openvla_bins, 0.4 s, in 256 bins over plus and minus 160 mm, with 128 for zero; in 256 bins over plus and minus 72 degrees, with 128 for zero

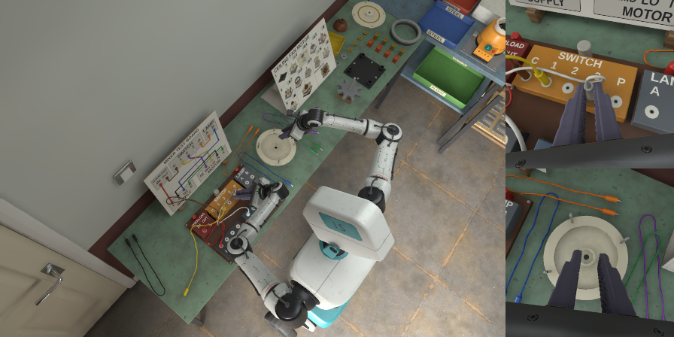R 139 -157 1868, -43 18 89, 41 -83 37, 23. L -71 121 1856, -71 11 70, 25 -89 39, 11. Base. Camera 1825, 5 -39 -92

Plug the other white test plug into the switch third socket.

128 128 128 128 128 128 47 128 125 124 129 127 129 0 128 128 128
